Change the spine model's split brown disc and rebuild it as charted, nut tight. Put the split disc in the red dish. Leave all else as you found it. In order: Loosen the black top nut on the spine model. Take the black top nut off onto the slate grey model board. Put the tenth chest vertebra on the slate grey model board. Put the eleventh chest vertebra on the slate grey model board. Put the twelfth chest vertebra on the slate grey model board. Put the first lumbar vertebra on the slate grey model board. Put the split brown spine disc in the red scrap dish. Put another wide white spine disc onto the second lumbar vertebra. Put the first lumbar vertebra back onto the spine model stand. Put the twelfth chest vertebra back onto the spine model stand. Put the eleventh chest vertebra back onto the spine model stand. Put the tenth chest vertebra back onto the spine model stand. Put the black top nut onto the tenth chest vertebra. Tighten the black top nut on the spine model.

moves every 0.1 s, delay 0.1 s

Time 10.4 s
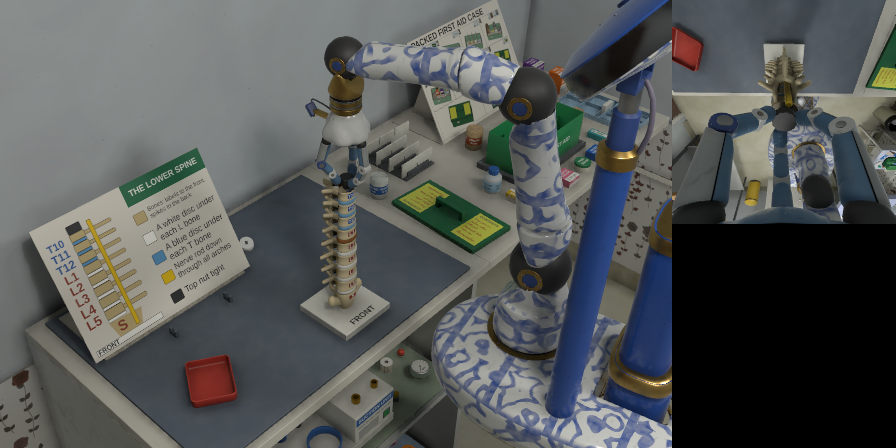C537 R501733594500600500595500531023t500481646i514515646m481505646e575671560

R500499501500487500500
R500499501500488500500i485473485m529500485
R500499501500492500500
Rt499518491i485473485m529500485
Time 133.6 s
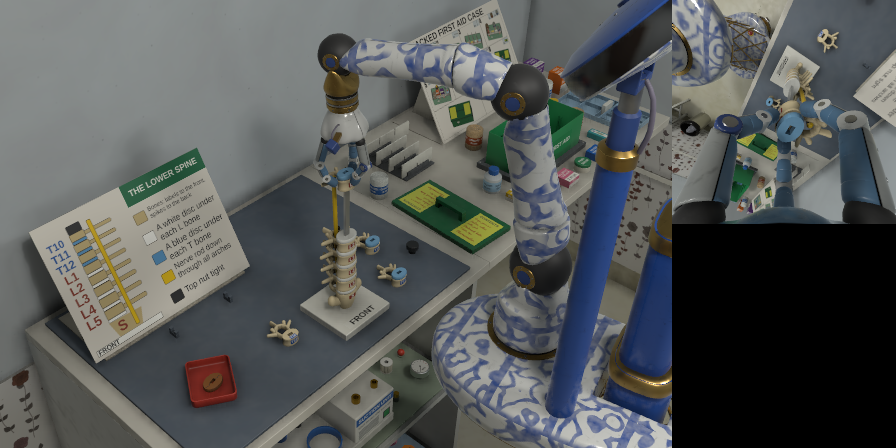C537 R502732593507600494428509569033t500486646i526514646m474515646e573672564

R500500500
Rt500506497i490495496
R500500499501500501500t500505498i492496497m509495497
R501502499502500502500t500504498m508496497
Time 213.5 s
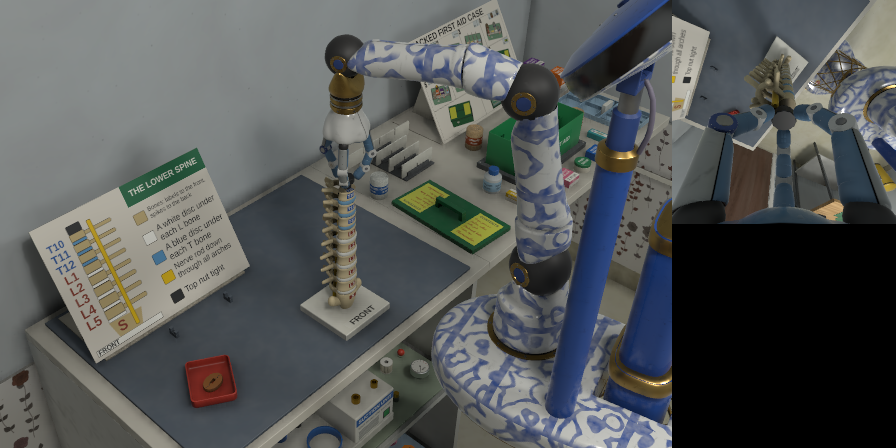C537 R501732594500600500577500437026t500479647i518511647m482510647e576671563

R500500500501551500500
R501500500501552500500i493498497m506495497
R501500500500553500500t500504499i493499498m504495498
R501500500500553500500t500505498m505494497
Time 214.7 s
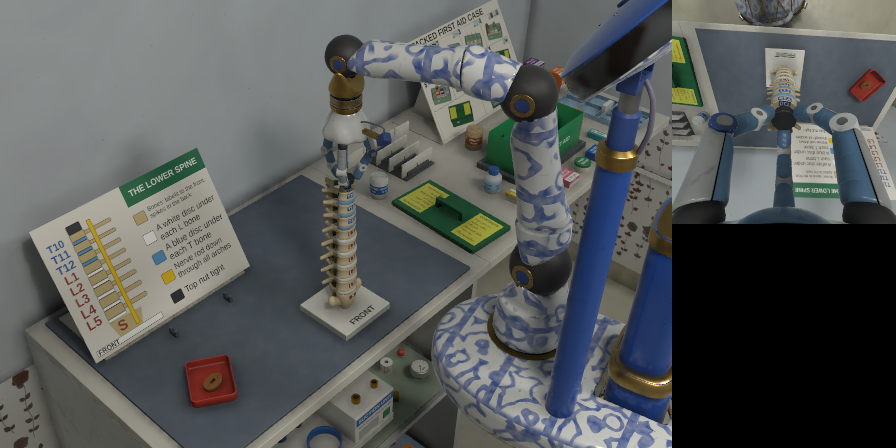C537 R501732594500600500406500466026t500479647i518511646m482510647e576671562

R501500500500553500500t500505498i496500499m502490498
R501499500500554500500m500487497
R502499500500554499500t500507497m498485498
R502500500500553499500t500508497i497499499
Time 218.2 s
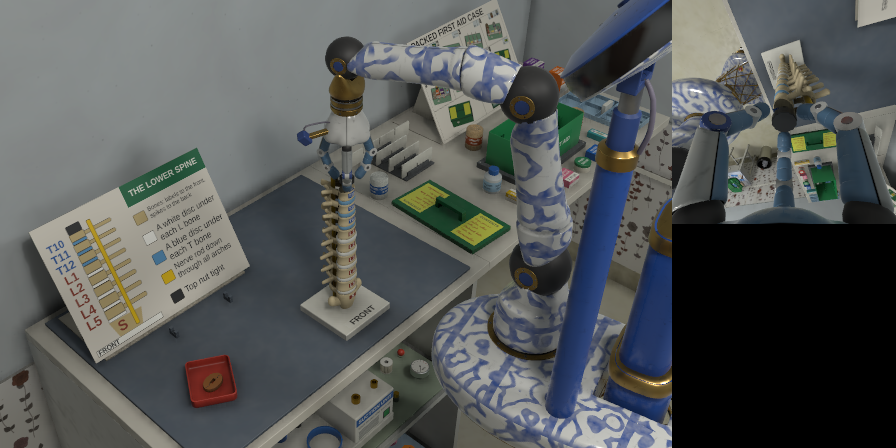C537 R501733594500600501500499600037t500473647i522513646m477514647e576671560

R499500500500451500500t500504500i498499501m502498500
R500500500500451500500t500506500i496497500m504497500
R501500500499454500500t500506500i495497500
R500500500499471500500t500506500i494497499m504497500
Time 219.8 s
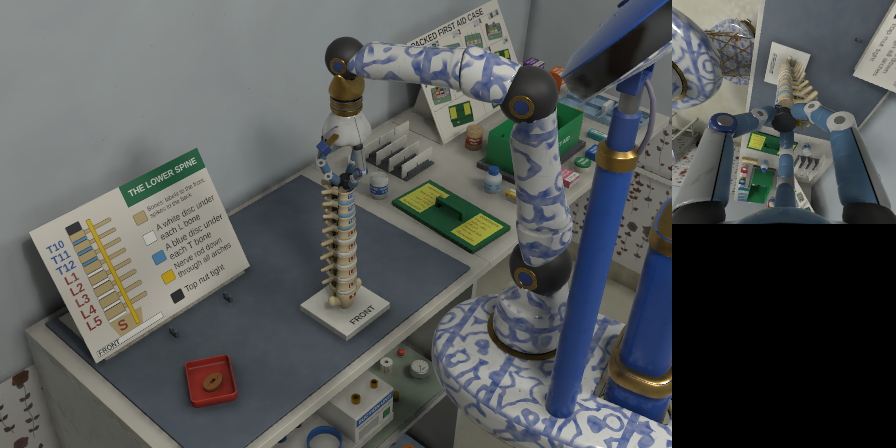C537 R501733594500600500447500585023t500481646i519507646m485513646e576671561

R500499500500510500500i473493486m517480487
R500499500500510500500
R500499500500509500500i473494485m517479486
R500499500501508500500
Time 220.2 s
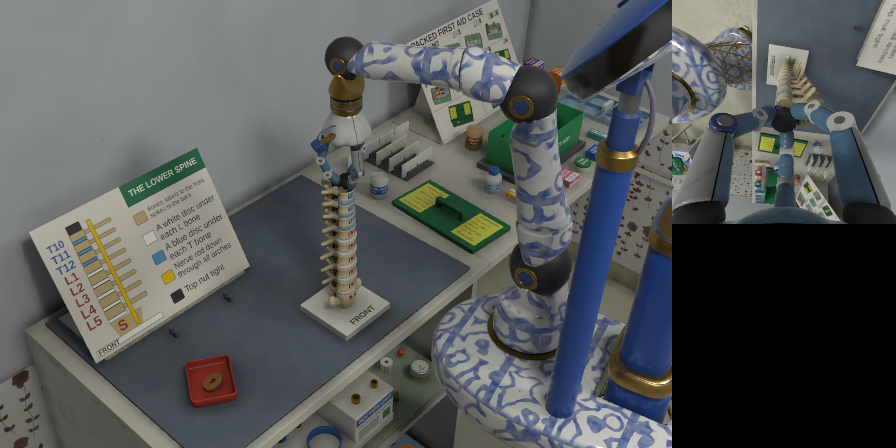C537 R501733594500600500459500591023t500481646i519507646m485513646e575671561

R500499500501508500500i472495485m516478486
R500499500500508500500
R500499500500508500500i472496485m516477486
R500499500500508500500
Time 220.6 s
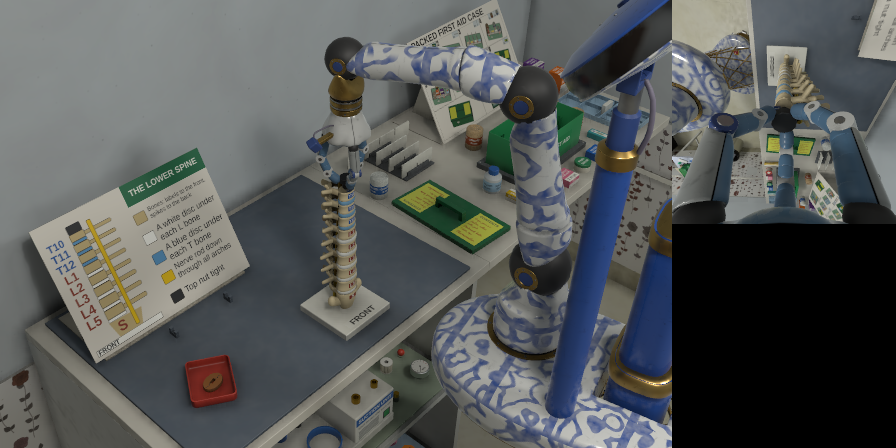C537 R501733594500600500469500595023t500481646i518507646m485513646e575671561

R500499500500508500500m515476486
R500499500500508500500i471497486m515475486
hold
Rt501519490i471499485m514474485
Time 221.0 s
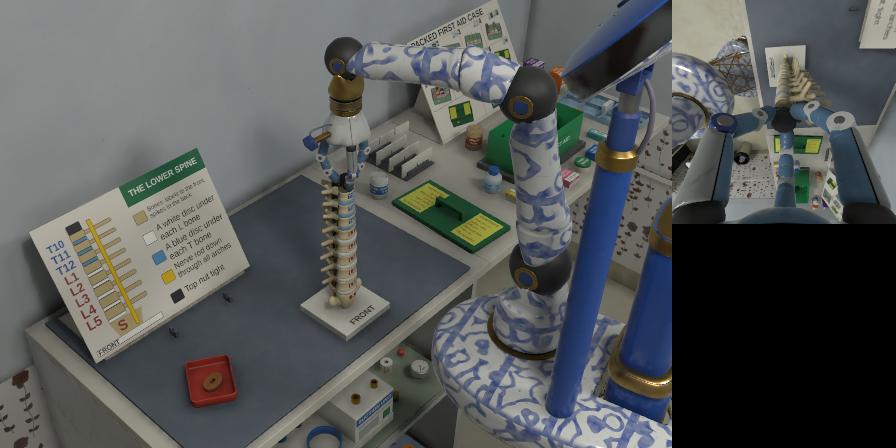C537 R501733594500600500478500598023t500481646i518506646m485513646e575671561

hold
Rt501520490i471500486m514472485
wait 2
Rt501519490i471501486
R501498501
hold
Rt501520490i470502486
hold
R500498500
Rt501510496i484500494m508485494
Rt500499500i500499500m501500500
Ri501500500m499500500
R501499500500502500500t500499500i501501500m499500500
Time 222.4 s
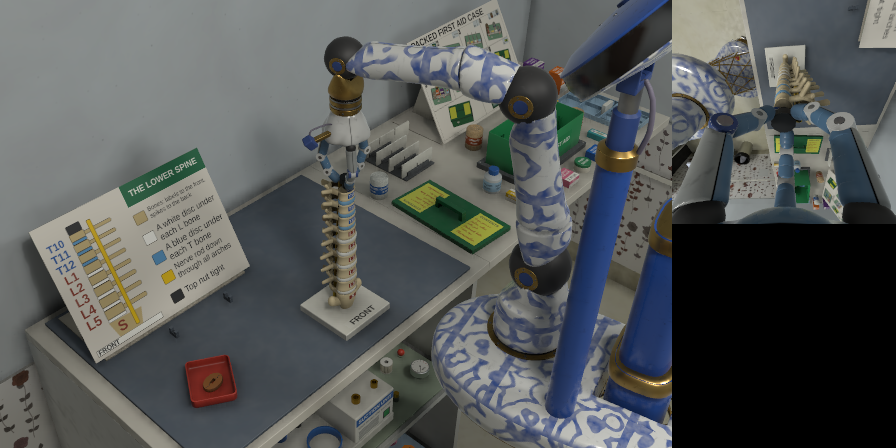C537 R501733594500600500478500597024t500480647i518507646m484514646e575671561

Rt500499499i501501499m498500499
Rt500498499i501502499m497500499
Rt500492500i506506500m492502500
Rt500493500i506507500m493501500
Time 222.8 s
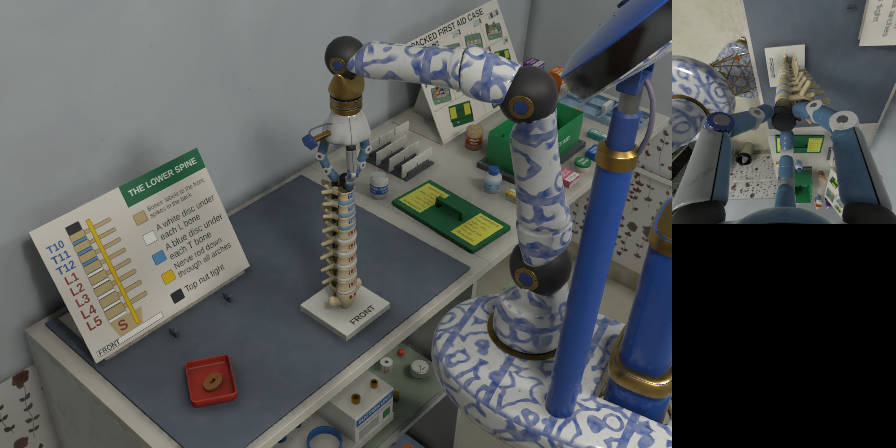C537 R501733594500600500480500598030t500477646i521508646m482515646e575671561

hold
Ri502502500m497500500
R500492500
R500479500
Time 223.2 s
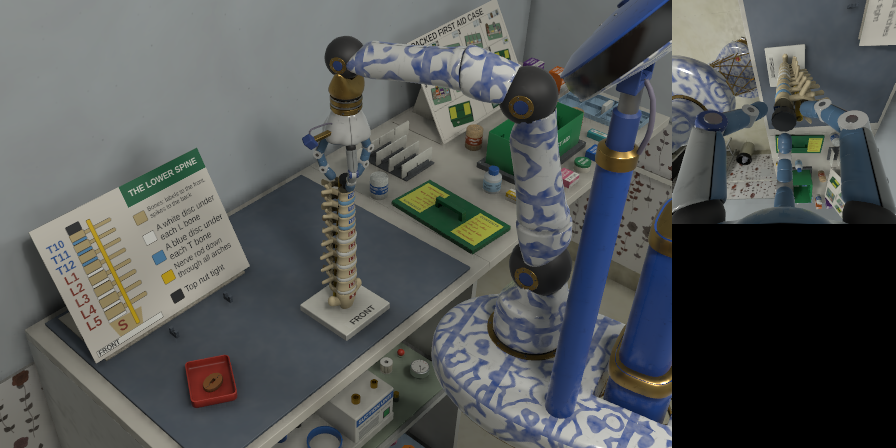C537 R501733594500600500480500598043t500470646i526514646m476516646e575671561

R506468497
R518463491
R532467485
R543480480
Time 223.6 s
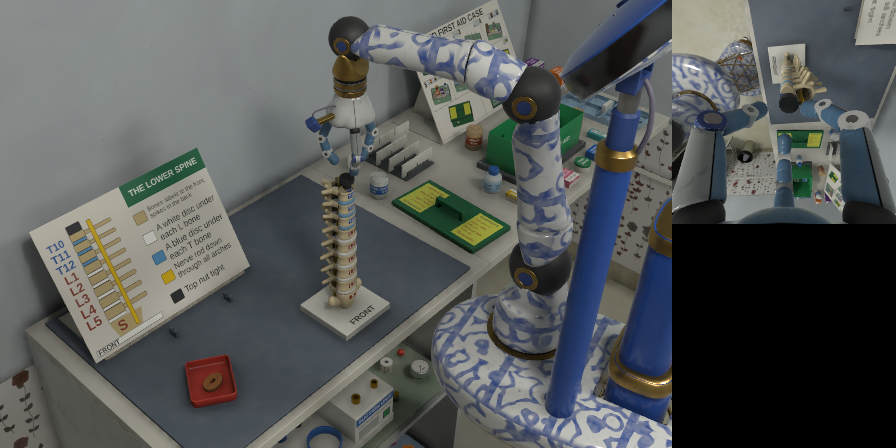C537 R505721592500600500479500598044t500470646i526514646m474516646e578671559

R544491479
R536496483
R523498489
R510499495
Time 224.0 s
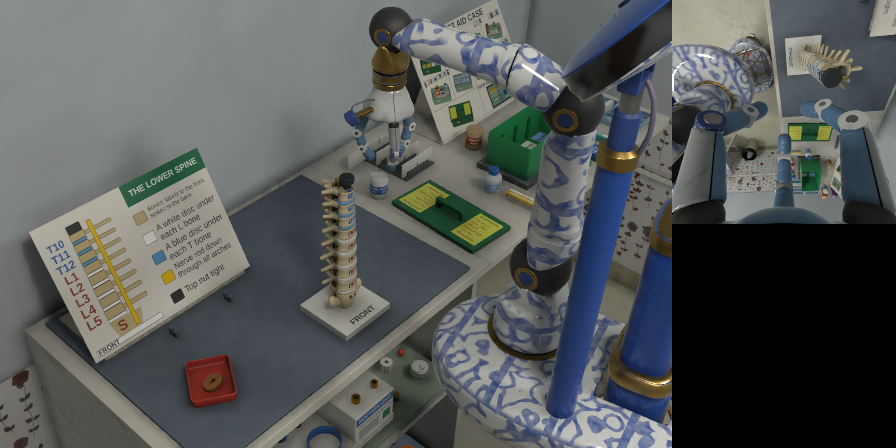C537 R520715585499600501479499598044t500470646i526514646m474516646e592670547

hold
hold
hold
hold
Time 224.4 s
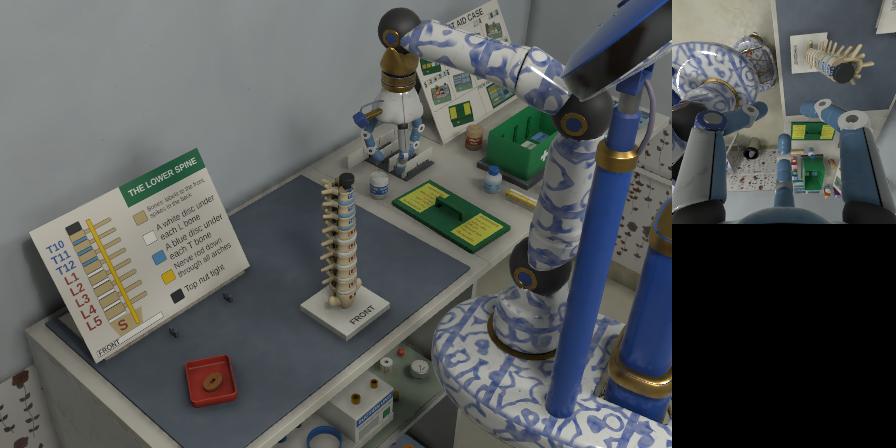C537 R524715583500600500479500598044t500470646i526514646m474516646e594670546

hold
hold
hold
hold
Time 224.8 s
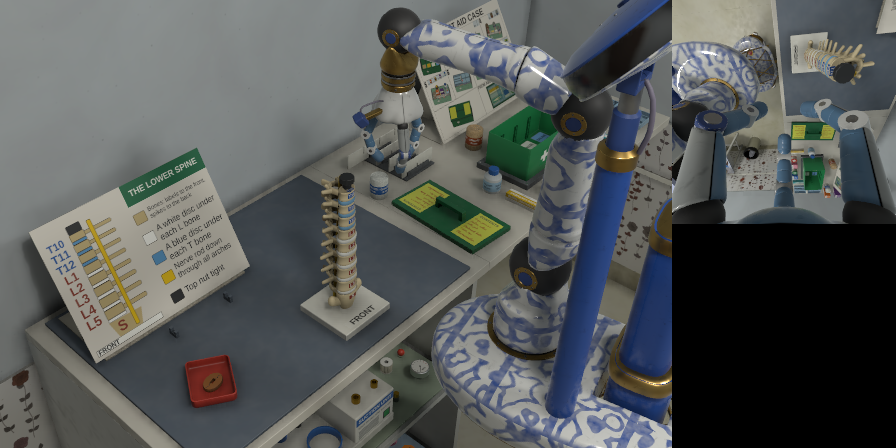C537 R524715583500600500479500598044t500470646i526514646m474516646e594670546

hold
hold
hold
hold
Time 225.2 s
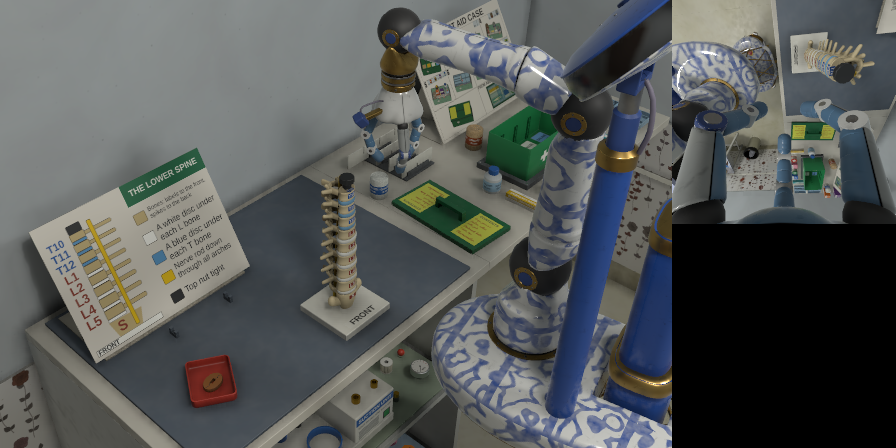C537 R524715583500600500480500598044t500470646i526514646m474516646e594670546

done
